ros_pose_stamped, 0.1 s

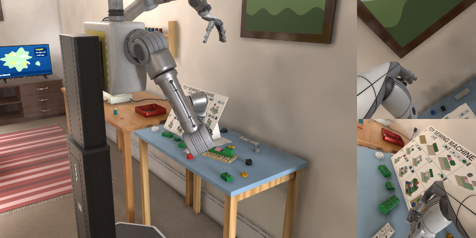R 447 -26 98, -5 5 -100, 70 71 0, 14, tips 16 29 122, 18 70 124, 7 49 68, -11 47 60. L 622 44 555, 0 0 -100, -100 0 0, 104, tips 9 10 133, 25 -112 135, 6 -113 135, -11 -113 131. Base. Camera -512 -1299 687, 53 79 -31, 83 -56 -1
right_pose: {position: {x: 0.4467, y: -0.0260, z: 0.0979}, orientation: {x: -0.381, y: -0.924, z: -0.014, w: 0.031}}
right_gripper: {position: 0.0142}
right_thumb: {thumb_x: 0.0161, thumb_y: 0.0291, thumb_z: 0.1223}
right_index: {index_x: 0.0179, index_y: 0.0698, index_z: 0.1235}
right_middle: {middle_x: 0.0066, middle_y: 0.0491, middle_z: 0.0675}
right_ring: {ring_x: -0.0109, ring_y: 0.0466, ring_z: 0.0605}
left_pose: {position: {x: 0.6215, y: 0.0437, z: 0.5551}, orientation: {x: 0.707, y: -0.707, z: -0.001, w: 0.001}}
left_gripper: {position: 0.1037}
left_thumb: {thumb_x: 0.0088, thumb_y: 0.0099, thumb_z: 0.1331}
left_index: {index_x: 0.0249, index_y: -0.1125, index_z: 0.1348}
left_middle: {middle_x: 0.0065, middle_y: -0.1126, middle_z: 0.1353}
left_ring: {ring_x: -0.0114, ring_y: -0.1133, ring_z: 0.1313}
base: {forward: 0.0000, left: 0.0000, turn_left: 0.000}

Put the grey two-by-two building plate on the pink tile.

right_pose: {position: {x: 0.4716, y: -0.0661, z: 0.1095}, orientation: {x: -0.456, y: -0.890, z: -0.015, w: 0.026}}
right_gripper: {position: 0.0000}
right_thumb: {thumb_x: 0.0161, thumb_y: 0.0371, thumb_z: 0.1201}
right_index: {index_x: 0.0191, index_y: 0.0619, index_z: 0.1206}
right_ring: {ring_x: -0.0109, ring_y: 0.0466, ring_z: 0.0604}
left_pose: {position: {x: 0.6215, y: 0.0438, z: 0.5550}, orientation: {x: 0.707, y: -0.707, z: -0.001, w: 0.000}}
base: {forward: 0.0001, left: 0.0000, turn_left: 0.000}
